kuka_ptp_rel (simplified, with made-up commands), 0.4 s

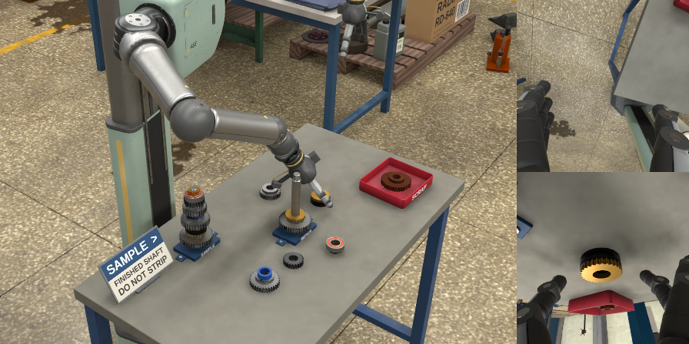R joints 78 40 -111 108 -30 -25 8, 536 -63 855, 38 39 -84, -71 71 1, 97, tips 0 -58 145, 23 98 133, 0 56 147, -23 102 129. L joints 142 63 -137 113 -84 20 -139, 452 403 1106, -1 0 -100, 0 -100 0, 126, tips 0 76 145, 23 -74 147, 0 -74 147, -23 -74 147. Torso joints 791. Base. Camera 1087 -1655 2048, -35 75 -56, 91 43 0

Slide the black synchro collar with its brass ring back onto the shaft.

R: PTP_REL {A1 -1.55, A2 -0.45, A3 -0.45, A4 -1.66, A5 1.94, A6 0.18, A7 -2.03}
R: GRIP(87.3)
R: SET_thumb({thumb_x 0.0, thumb_y 1.8, thumb_z -0.1})
R: SET_middle({middle_x 0.0, middle_y -5.7, middle_z -0.1})
